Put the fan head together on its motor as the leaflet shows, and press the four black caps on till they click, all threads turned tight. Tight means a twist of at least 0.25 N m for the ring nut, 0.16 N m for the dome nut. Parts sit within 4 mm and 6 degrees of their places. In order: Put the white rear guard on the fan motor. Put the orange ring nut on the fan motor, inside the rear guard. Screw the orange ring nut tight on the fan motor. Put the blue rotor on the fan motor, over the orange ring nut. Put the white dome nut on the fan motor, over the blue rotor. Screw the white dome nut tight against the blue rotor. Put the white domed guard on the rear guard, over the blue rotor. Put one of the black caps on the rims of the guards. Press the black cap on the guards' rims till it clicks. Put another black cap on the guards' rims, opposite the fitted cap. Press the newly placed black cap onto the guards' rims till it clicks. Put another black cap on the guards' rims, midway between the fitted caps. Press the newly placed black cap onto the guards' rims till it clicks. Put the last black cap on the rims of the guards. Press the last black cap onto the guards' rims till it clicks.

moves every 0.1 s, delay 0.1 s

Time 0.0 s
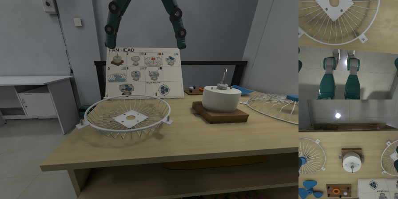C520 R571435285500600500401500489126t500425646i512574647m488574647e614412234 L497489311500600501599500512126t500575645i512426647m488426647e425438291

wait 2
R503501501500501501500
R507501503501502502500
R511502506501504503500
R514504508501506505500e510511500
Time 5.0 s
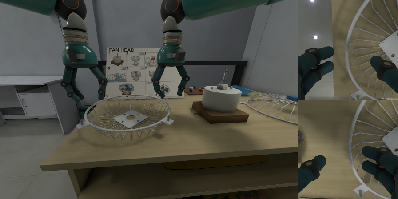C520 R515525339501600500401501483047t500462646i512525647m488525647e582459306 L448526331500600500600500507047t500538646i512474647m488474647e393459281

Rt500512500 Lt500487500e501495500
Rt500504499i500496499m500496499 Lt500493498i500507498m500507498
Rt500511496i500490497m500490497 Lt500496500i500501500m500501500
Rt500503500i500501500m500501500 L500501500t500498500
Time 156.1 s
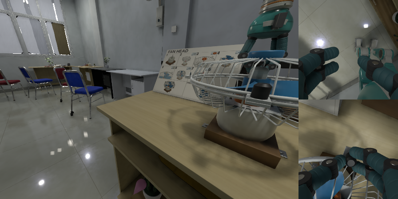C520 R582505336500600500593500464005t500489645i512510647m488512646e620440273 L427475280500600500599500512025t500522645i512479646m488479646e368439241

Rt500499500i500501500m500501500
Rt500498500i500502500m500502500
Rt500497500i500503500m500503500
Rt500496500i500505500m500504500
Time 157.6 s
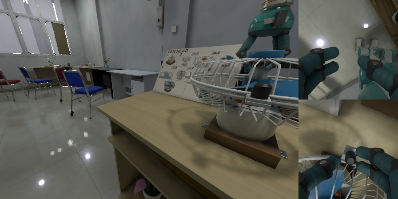C520 R582503336500600500593500464021t500481645i512518647m488519646e620440272 L427475280500600500599500512025t500522645i512479646m488479646e368439241

R508491498
R512496496
R512499495
R509500496
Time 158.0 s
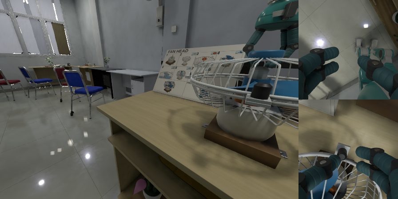C520 R586500334500600500593500464021t500481645i512518647m488519646e622440270 L427475280500600500599500512025t500522645i512479646m488479646e368439241

hold
R501500500
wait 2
R500501500
R500502500
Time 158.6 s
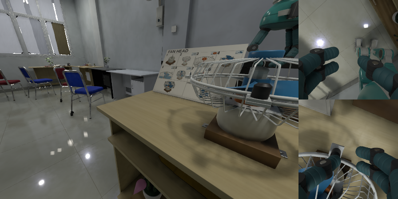C520 R588500334500600500593500464021t500481645i512518647m488519646e623440268 L427475280500600500599500512025t500522645i512479646m488479646e368439241

R500505500
R500507499
R501509499
R502512498
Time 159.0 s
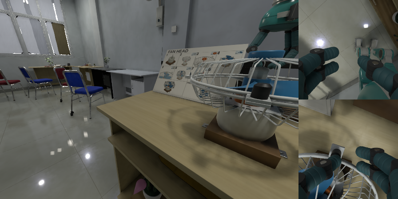C520 R587501334499600500593501464020t500482645i512518647m488519646e623441268 L427475280500600500599500512025t500522645i512479646m488479646e368439241

R503515498499500499500
R504517497t500497502
R505519497t500495503
R506520497t500494504
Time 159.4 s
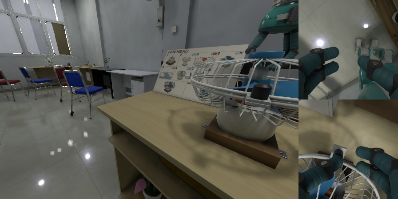C520 R587502334498600502593502464017t500484643i512518647m488519646e624441268 L427475280500600500599500512025t500522645i512479646m488479646e368439241

Rt500493505
Rt500492505
Rt500491506
R506520497
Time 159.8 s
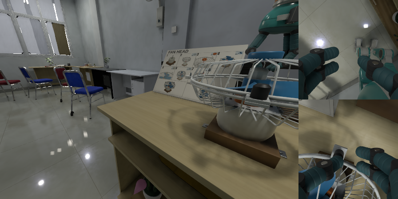C520 R587502335497600503593503464017t500485643i512518647m488519646e624441268 L427475280500600500599500512025t500522645i512479646m488479646e368439242

R506519497t500490506
R505513498t500489506
R503506499t500495504i500498500m500497500
R497501501t500499501m500499500
R491498504t500501500i500497500m500498500
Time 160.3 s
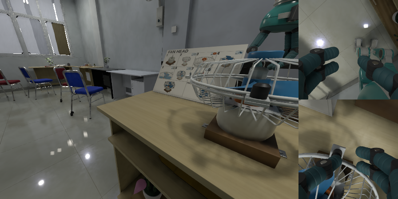C520 R587501334498600501593502464019t500482645i512518647m488518646e623441268 L427475280500600500599500512025t500522645i512479646m488479646e368439241

R487500505t500499500i500499500
R486505505
R492510502
R498512500
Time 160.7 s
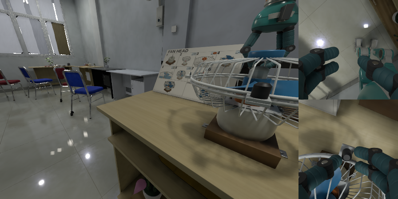C520 R583502336500600500593500464017t500483645i512516647m488516646e621441272 L427475280500600500599500512025t500522645i512479646m488479646e368438241

R500508500
R500503500
hold
Rt500504500i500496500m500497500
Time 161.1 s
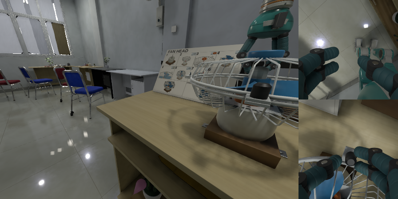C520 R582505336500600500593500464017t500483645i512516647m488516646e620441273 L427475280500600500599500512025t500522645i512479646m488479646e368438241

Rt500505500i500495500m500496500
Ri500495500
Rt500505500i500495500m500496500
Rt500502500i500499500m500496500
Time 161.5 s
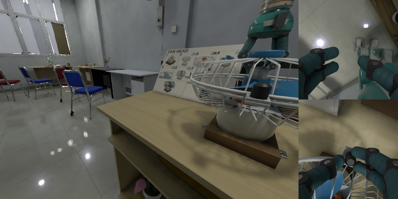C520 R582505336500600500593500464009t500487646i512512647m488513646e621441273 L427475280500600500599500512025t500522645i512479646m488479646e368439241

Rt500502499i500498499m500499500
hold
R500499500
R500498500m500499499
R500497500
R500496500
hold
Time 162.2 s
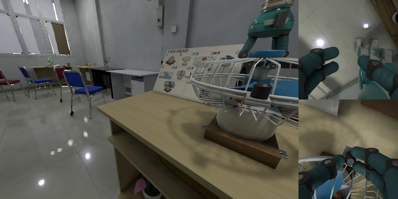C520 R582505336500600500593500464008t500487645i512512647m488513647e621441272 L427475280500600500599500512025t500522645i512479646m488479646e368439241

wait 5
R500501500
hold
hold
R500492500
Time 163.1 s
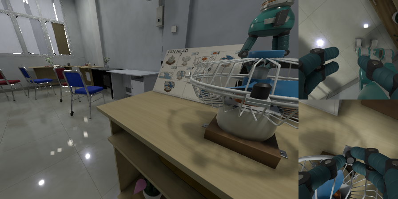C520 R582504336500600500593500464008t500488645i512512647m488513646e621441272 L427475280500600500599500512025t500522645i512479646m488479646e368439241

R502484500500503500500t500501500i500499500
R513481501500517500500t500497500i500503500m500503500e502494494
R526484501500533500500t500492500i500508500m500506500e505496490
R538494501500545500500e508500487
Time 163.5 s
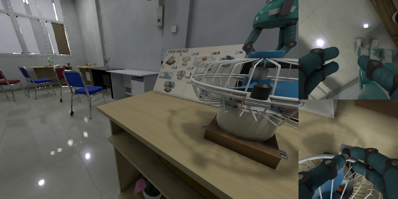C520 R586498336500600500586500449009t500487645i512512646m488513646e621440271 L427475280500600500599500512025t500522645i512479646m488479646e368439241

R544506502500551500500e509504486
R546513502500552499500
R546517502500553499500
R544518501500553499500
